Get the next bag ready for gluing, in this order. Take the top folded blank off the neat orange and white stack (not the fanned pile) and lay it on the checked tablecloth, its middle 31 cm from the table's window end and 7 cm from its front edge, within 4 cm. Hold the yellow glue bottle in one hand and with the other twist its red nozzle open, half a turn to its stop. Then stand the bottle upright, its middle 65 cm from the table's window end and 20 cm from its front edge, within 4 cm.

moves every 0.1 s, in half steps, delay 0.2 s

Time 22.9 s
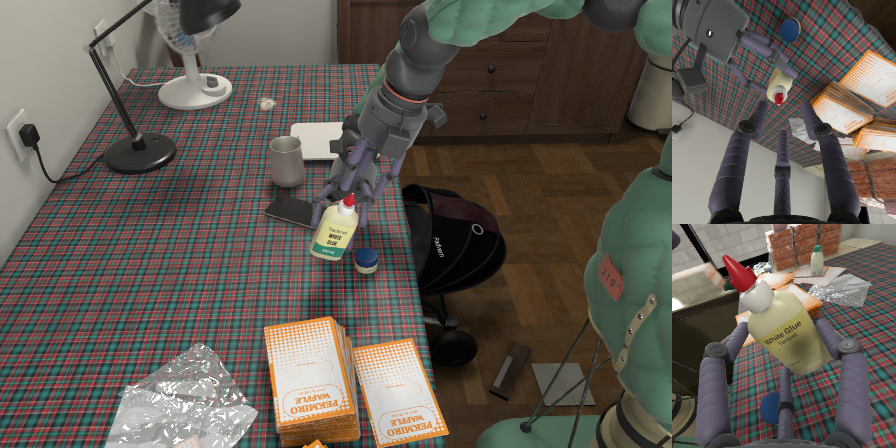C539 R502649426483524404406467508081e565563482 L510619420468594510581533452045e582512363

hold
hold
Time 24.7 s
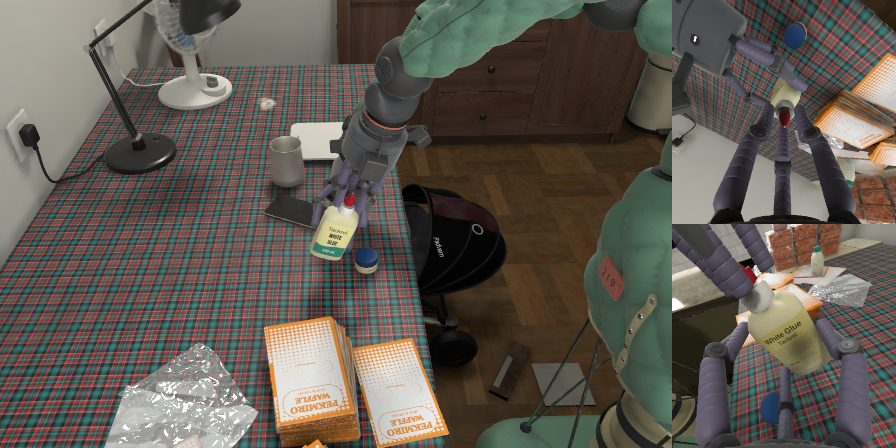C539 R502649426483524404406467508081e565563482 L506628422472595514581532450026e575519365

hold
hold
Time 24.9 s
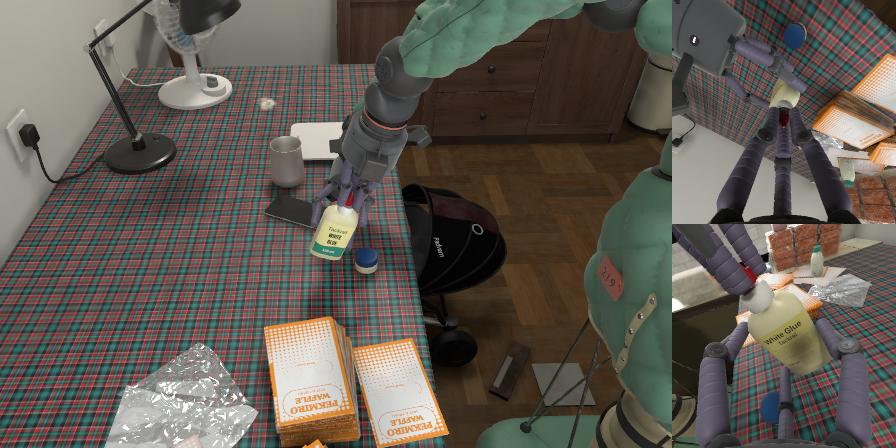C539 R502649426483524404406468509081e565563482 L506629422472595514581532450014e575519365

hold
L500496497508476497500
L500496497517448492500
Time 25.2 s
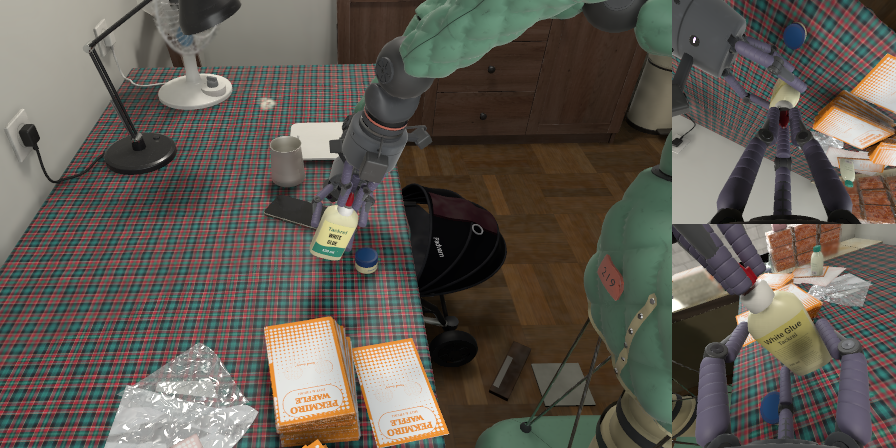C539 R502649426483524404406468509081e565563482 L506629422472595514581532450014e575519365

L500494497526414488500
L502494496533390484500
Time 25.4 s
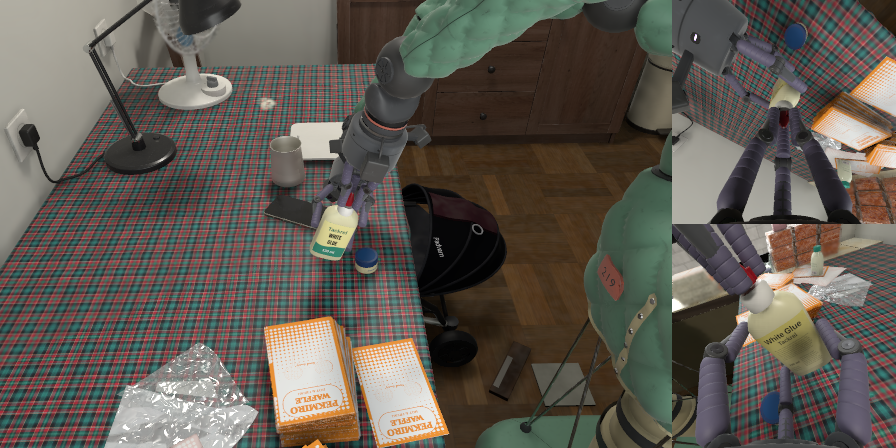C539 R502649426483524404406468509081e565563482 L506629422472595514584532455014e575519365

L503494498538372481500
L503494498541362478500
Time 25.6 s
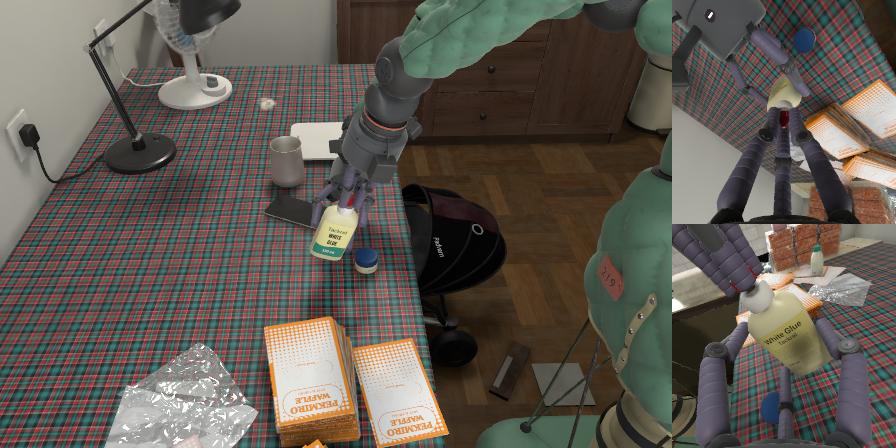C539 R502649426483524404406468509081e565563482 L506629422472595514593531480014e575519365

L502494499541358478500
L502494499544356479500
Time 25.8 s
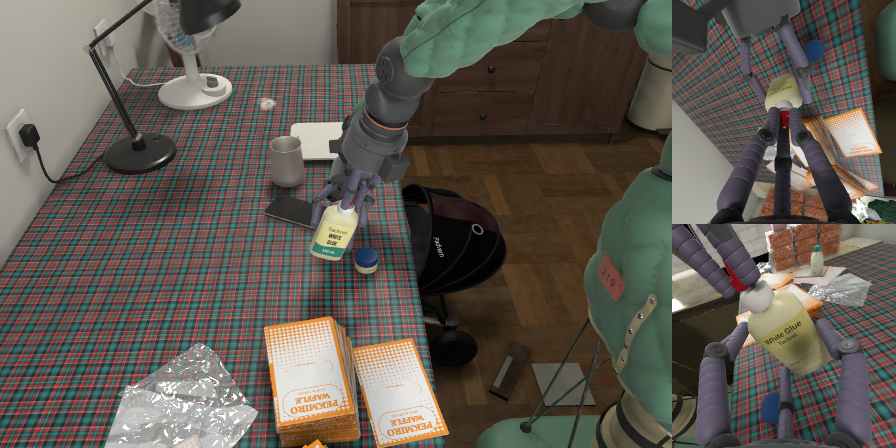C539 R502649426483524404406468509081e565563482 L506628422471595514595526517014e576519365

L502494499544356479500
R503496498 L502494496544354479500
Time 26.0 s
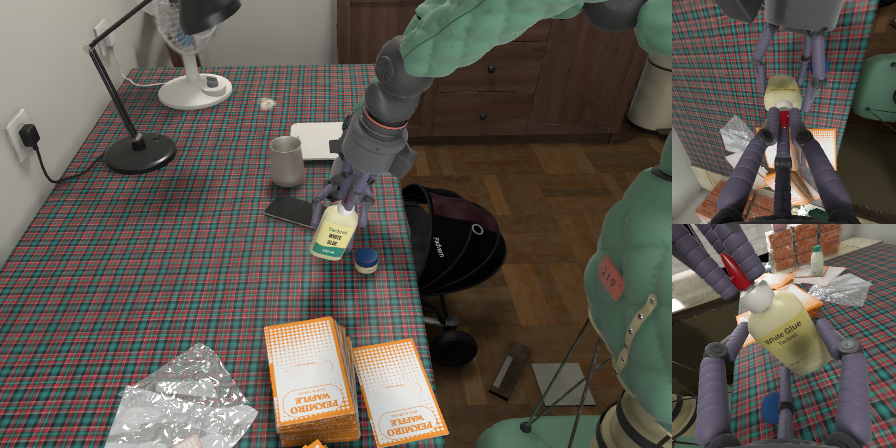C539 R502649426483524404406468509081e565563482 L506628422472595514582516556014e576519365

L502494496544354479500
L502496496543354477500
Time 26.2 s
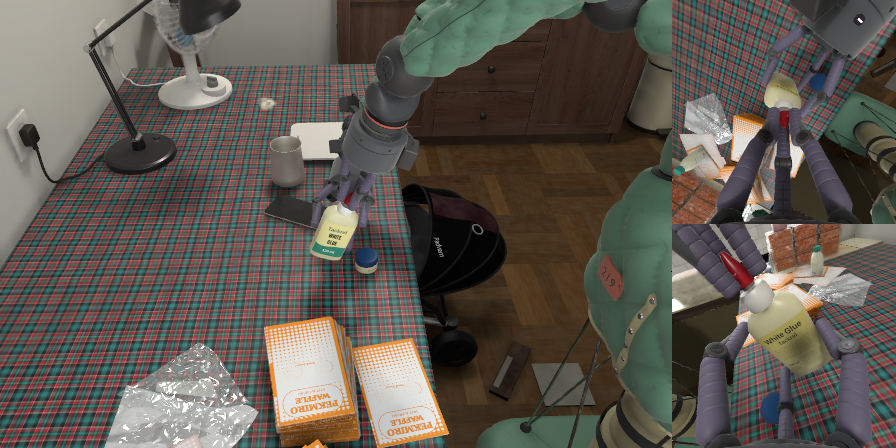C539 R502649426483524404406468509081e565563482 L506628422472595514553503584014e576519365

L502496499541358478500
L503496498540362479500
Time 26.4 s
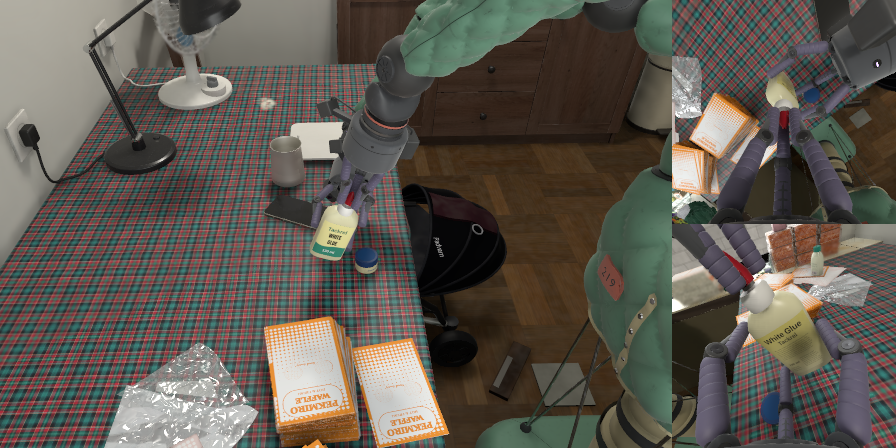C539 R502649426483524404406468509081e565563482 L506628422472595515515490598014e576519364

L503496498538372481500
L503496498535380483500
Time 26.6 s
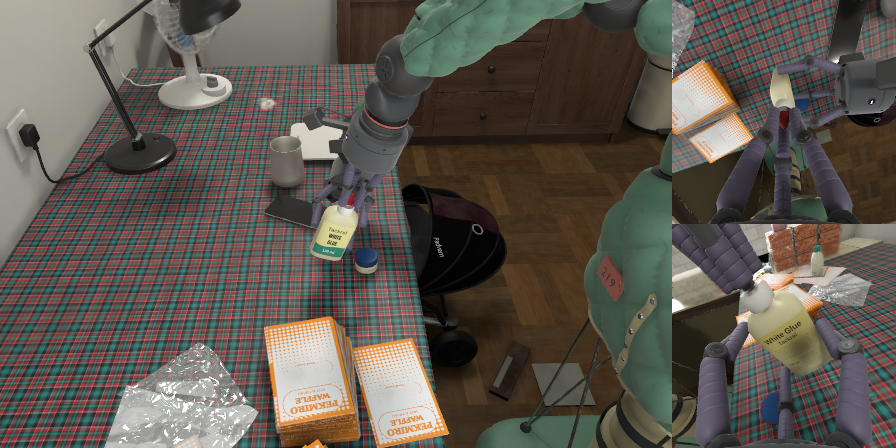C539 R502649426483524404406468509081e565563482 L506628422472595514475478594014e576519364

L502496499531394484500
L502496499527412486525
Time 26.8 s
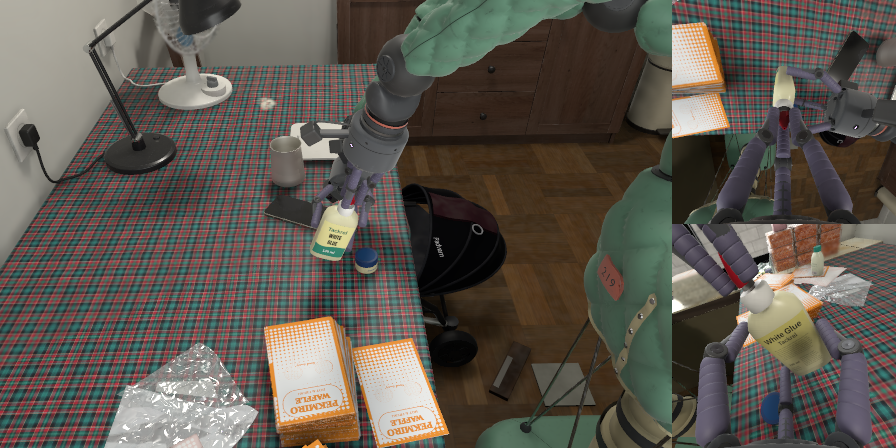C539 R502649426483524404406468509081e565564482 L506628422471595514443471577014e576519364

L502496499518440491500
hold
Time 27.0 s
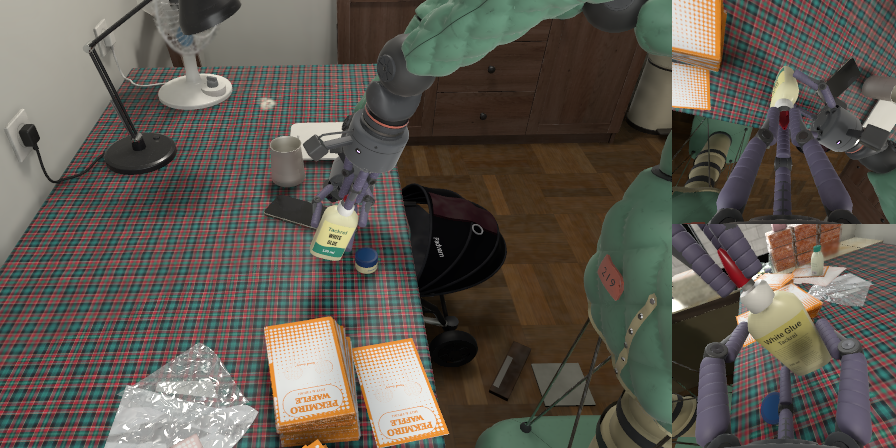C539 R502649426483524404406468509081e565563482 L506628422471595514422468554014e577519364

hold
hold
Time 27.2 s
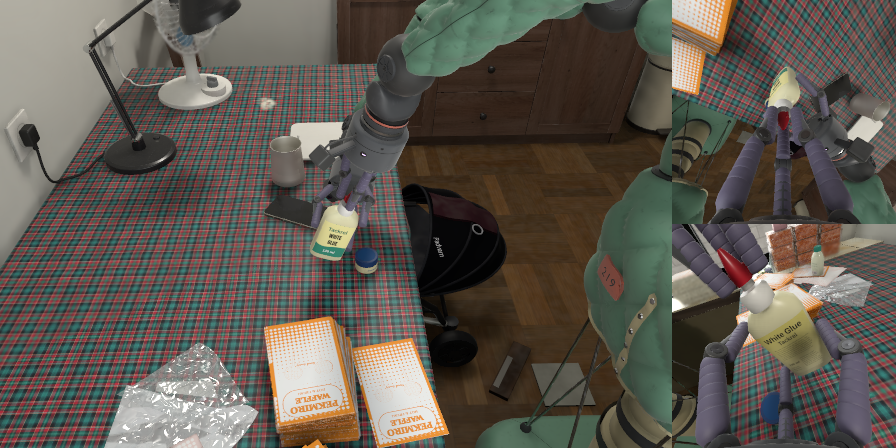C539 R502649426483524404406468508081e565563482 L506627422471595514414468539025e577520364

hold
L503496498500500500507
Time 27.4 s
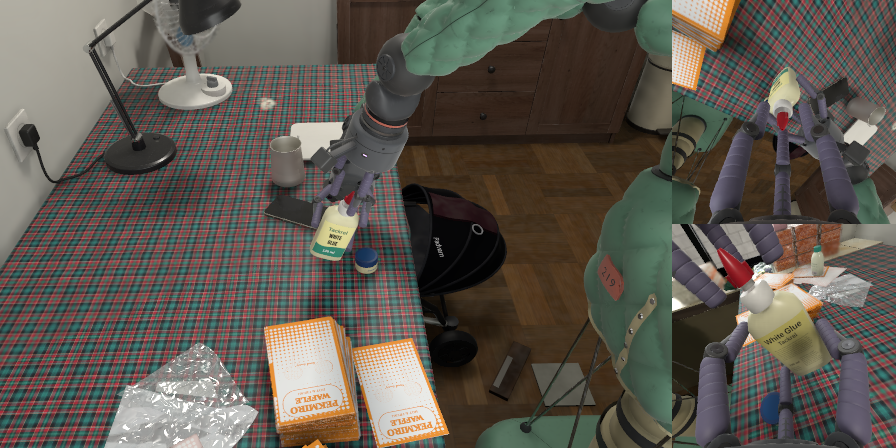C539 R502649426483524404406467508081e565563482 L506628422471595514412468536040e577520364

L505492496
L506484495500500500504
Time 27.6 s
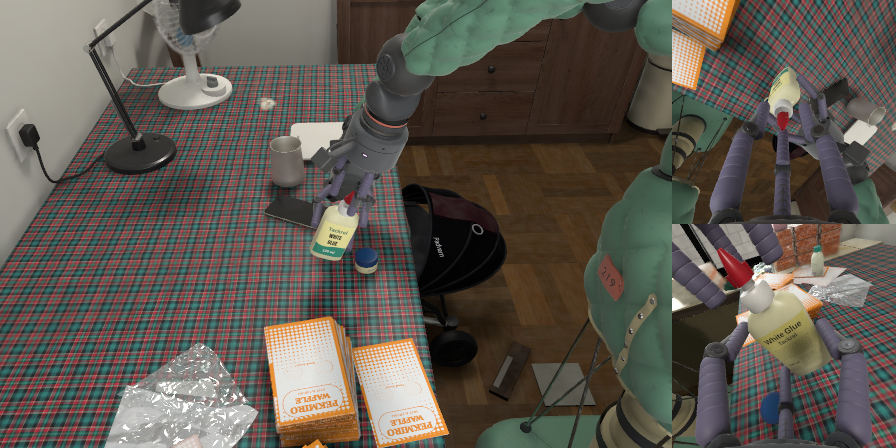C539 R502649426483524404406467508081e565563482 L506628422471595514412468536042e577520364

L511472494
L512462493
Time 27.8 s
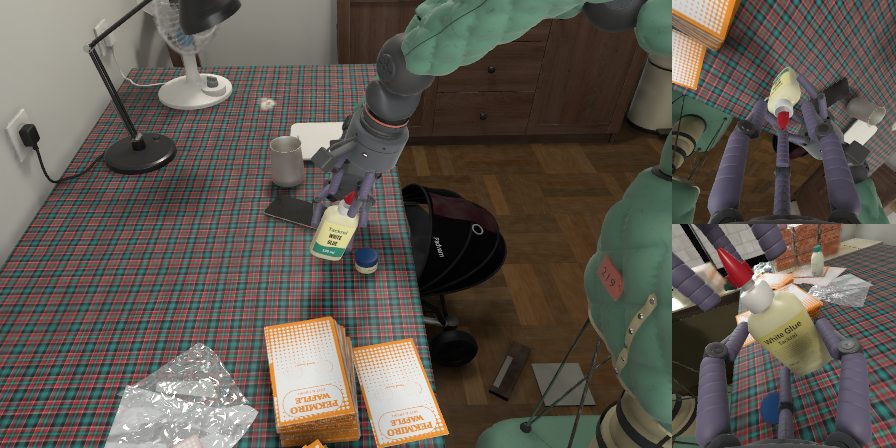C539 R502649426483524404406467508081e565563482 L506627422471595514412468536048e577519364

L514456492
L514460492
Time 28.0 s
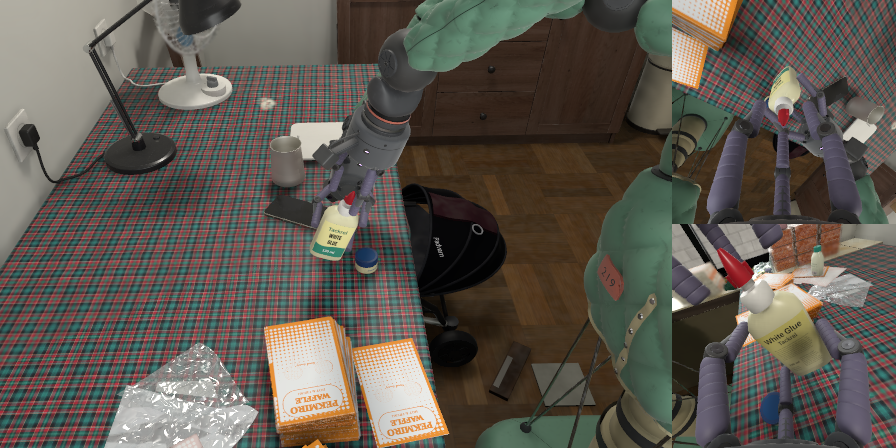C539 R502649426483524404406467508081e565563482 L507625422471595514412468536050e577518364

L511472494
hold
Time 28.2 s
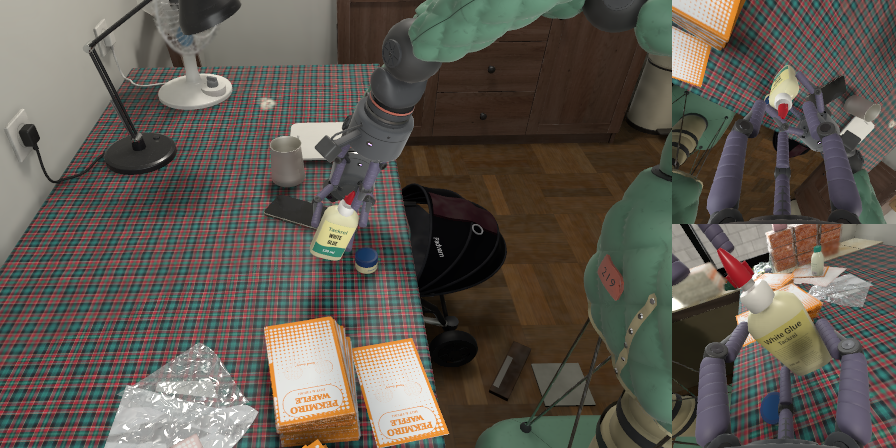C539 R502649426483524404406467508081e565563482 L508622421471595514412468536050e579516363

hold
hold
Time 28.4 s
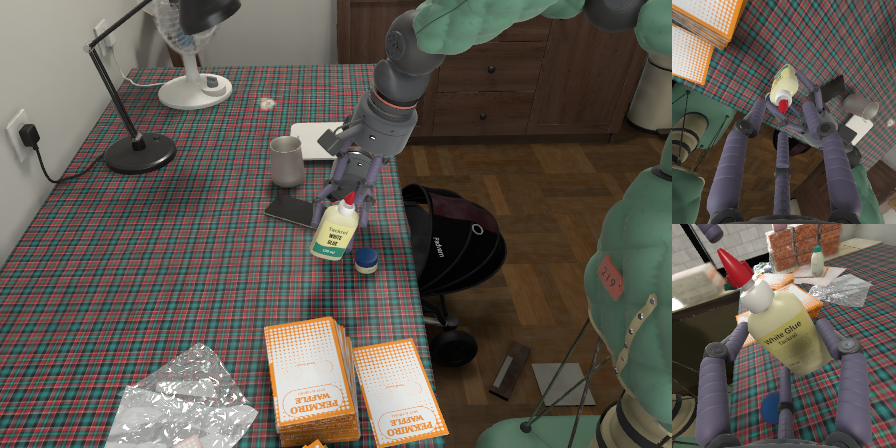C539 R502649426483524404406467508081e565563482 L508620421471595514412468536050e580515362

L505488491500500500511
R502496499 L507478479500500500526
R500496503499506498500 L513466457
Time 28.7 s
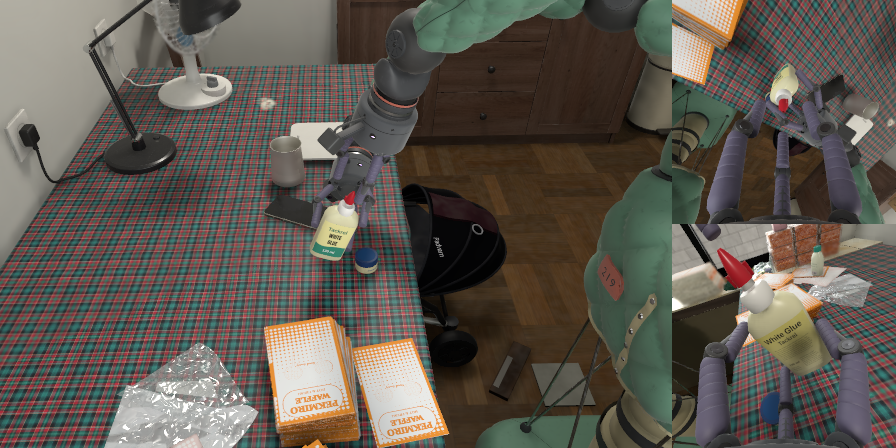C539 R502649426483524404406467508081e565563482 L508620421471595514412468536050e581515362

R496498511496514495500 L514460433500500500540
R490500523490526490500 L513462409500500500540
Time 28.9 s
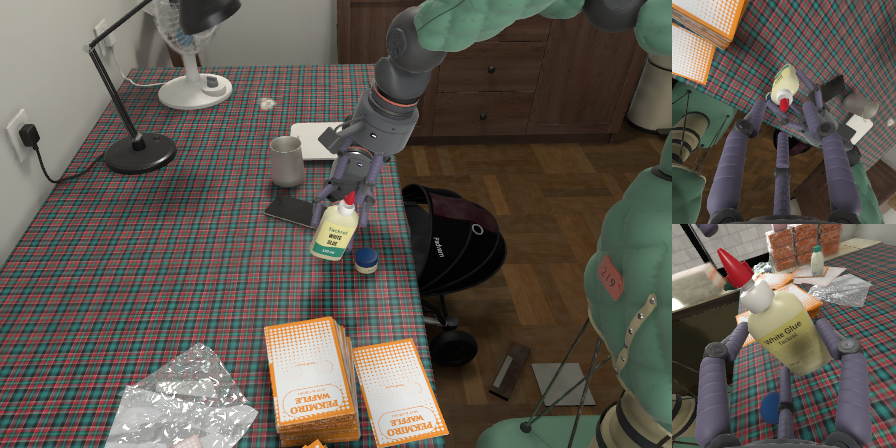C539 R502649426483524404406467508081e565563482 L509619420472595514412468536050e581514361

R484502535486538485500 L512468392500500500540
R480502543483548481500 L511474383500500500527
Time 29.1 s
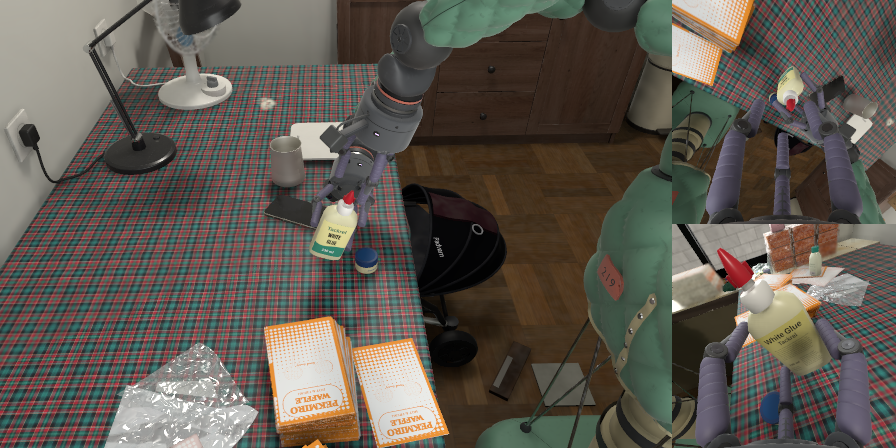C539 R502649427481523405406468511081e565563483 L509616416471595514412468536058e583511358

R477504548481554479500 L510478389
R476504551480556477500 L509482407
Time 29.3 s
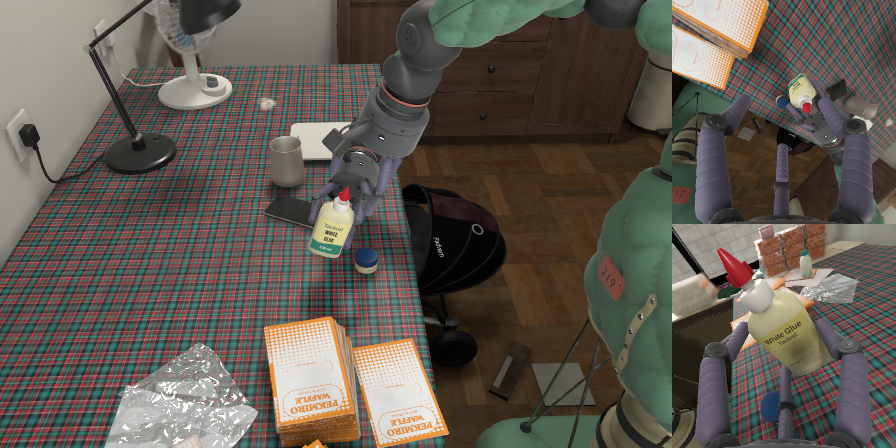C539 R500649429473521406406473521081e566564485 L510613408471595514412468536093e586508352

R476508551480556477500 L507486431
R478510550481552479500 L504492459
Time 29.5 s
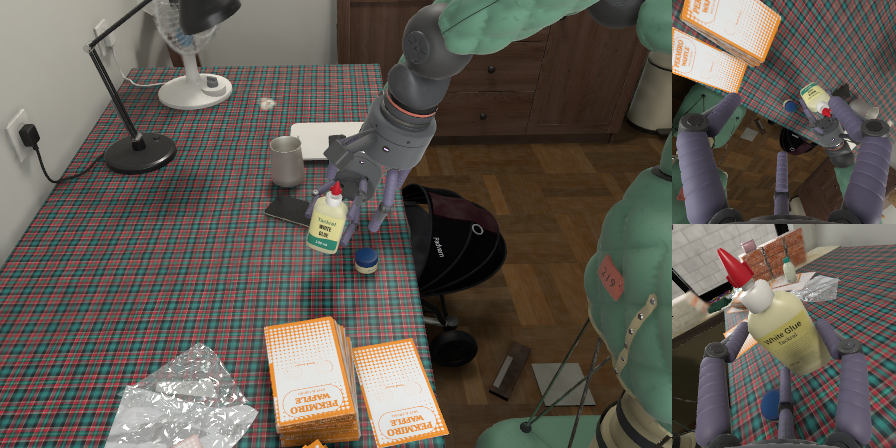C539 R499650432464519409408478532081e568564487 L511612401471595514412468536102e588506345

R478518547485546481500
R484530538489534486500
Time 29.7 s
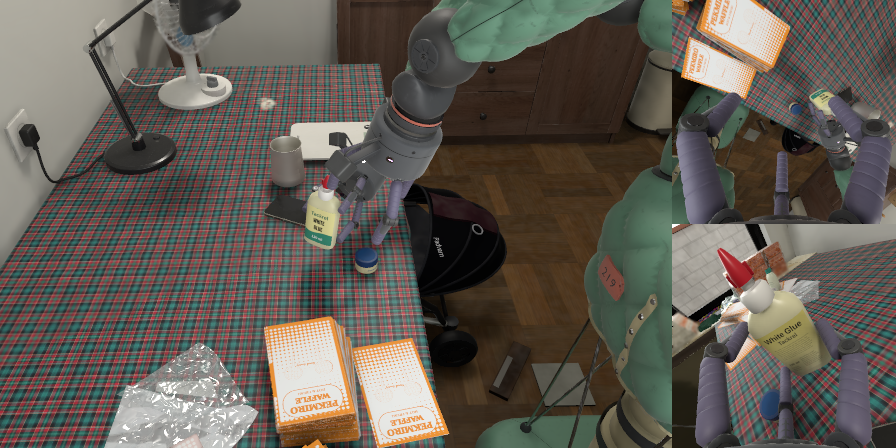C539 R496650437448516416415488551081e570564489 L512610392471595514412468536102e590505341

R487540533494522492500 L502496496
R493546523
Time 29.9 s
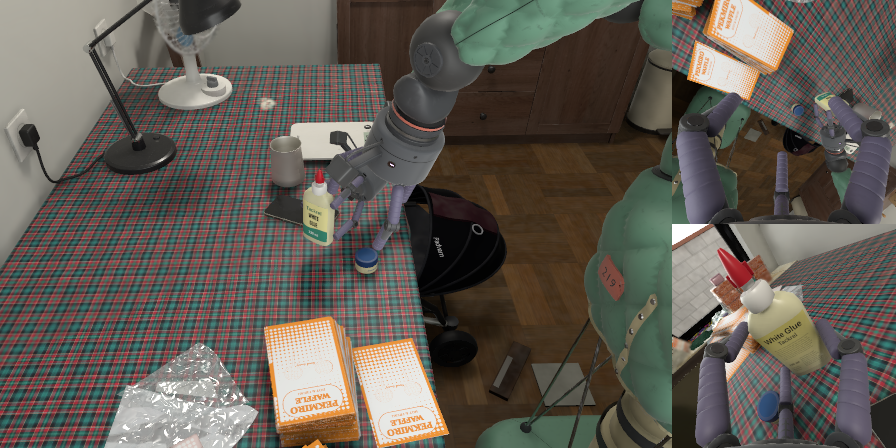C539 R494652441438515423422495562081e571564490 L512610390471595514412468536102e590504340

R497546515
R498536507
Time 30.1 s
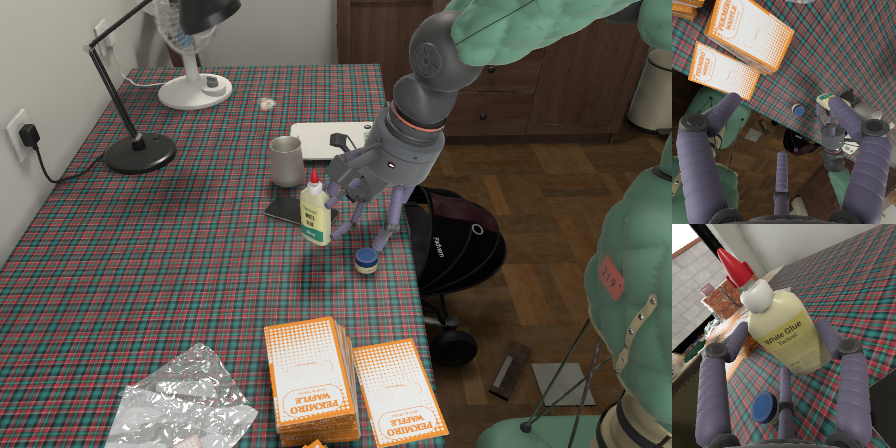C539 R493655444433516428427499568081e571566491 L512610390471595514412468536102e590504340

R500528503
R501518502
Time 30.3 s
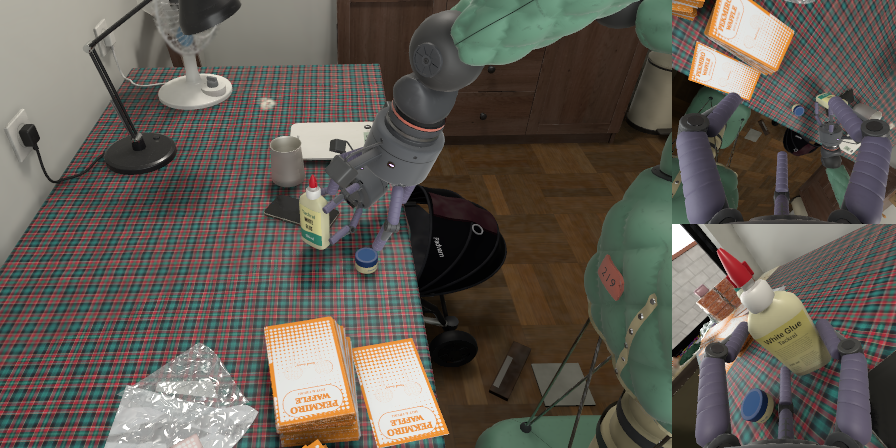C539 R492659446431516429428500569081e571570491 L512610390471595514412468536102e590504340

R502510499
R502504499
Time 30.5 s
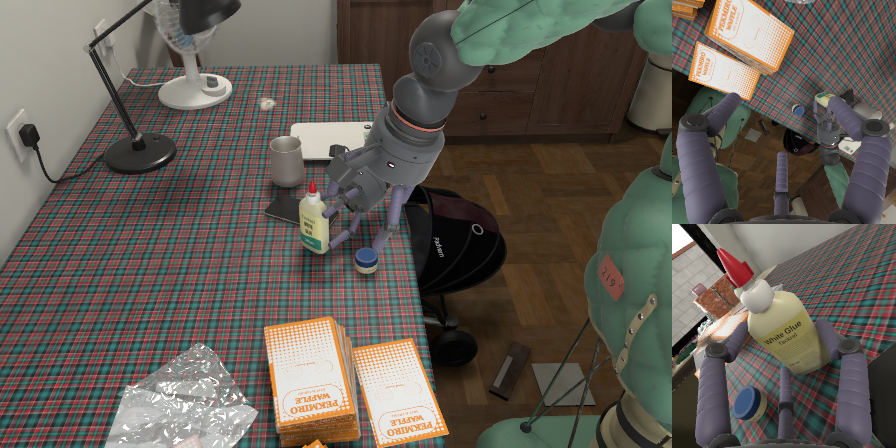C539 R492662446431516429428500569081e571573491 L512610390471595514412468536102e590504340

hold
hold
